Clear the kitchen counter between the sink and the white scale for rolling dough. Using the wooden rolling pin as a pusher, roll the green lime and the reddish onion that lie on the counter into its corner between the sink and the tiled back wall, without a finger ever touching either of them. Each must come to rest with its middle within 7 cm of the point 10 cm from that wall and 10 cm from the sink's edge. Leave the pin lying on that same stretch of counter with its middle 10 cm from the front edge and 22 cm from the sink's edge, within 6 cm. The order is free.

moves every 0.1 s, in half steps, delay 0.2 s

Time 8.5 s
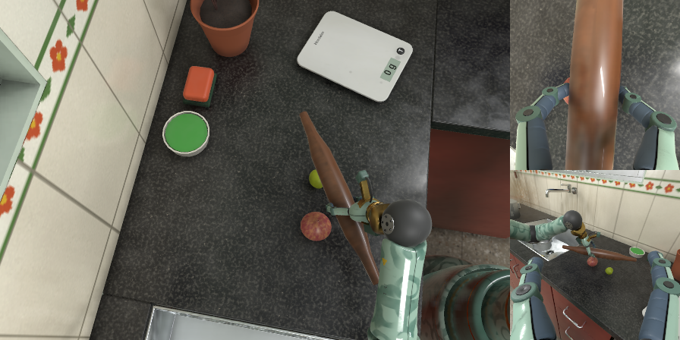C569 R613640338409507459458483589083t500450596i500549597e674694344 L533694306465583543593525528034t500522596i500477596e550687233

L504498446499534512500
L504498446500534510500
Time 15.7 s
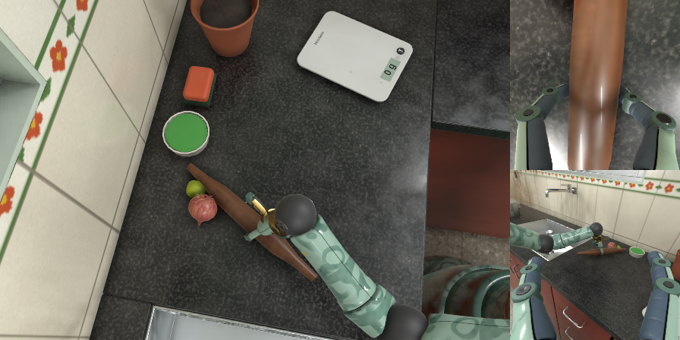C569 R613640338409507459458483589083t500450596i500549597e674694344 L494715303462592513567517573034t500522596i500477596e553692252

L480498479502488498500
L479496477504488499500
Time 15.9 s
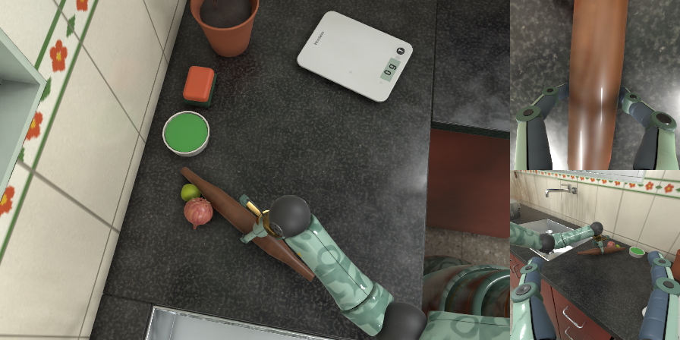C569 R613640338409507459458483589083t500450596i500549597e674694344 L492715301463592512564516575034t500522596i500477596e552691253

L479496477504488499500
L482496478502488498500
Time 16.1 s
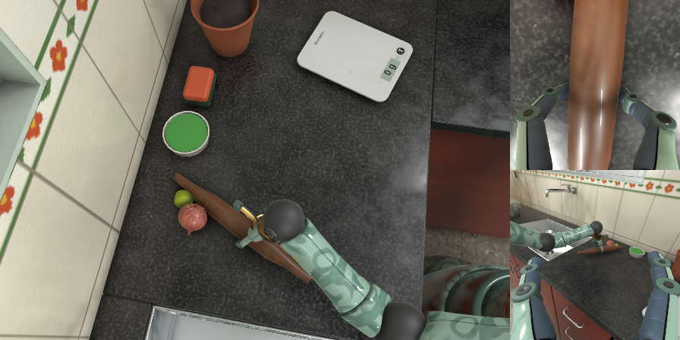C569 R613640338409507459458483589083t500450596i500549597e674694344 L489716299463592511561514578034t500522596i500477596e552690253

L484496480502488498500
L486498480502490498500
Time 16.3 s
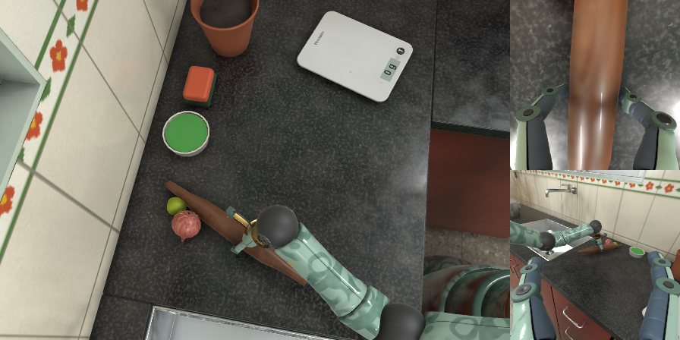C569 R613640338409507459458483589083t500451596i500549597e674694344 L487715297463592511557513581034t500522596i500477596e551689252

L488498481502490498500
L489498483502492498500
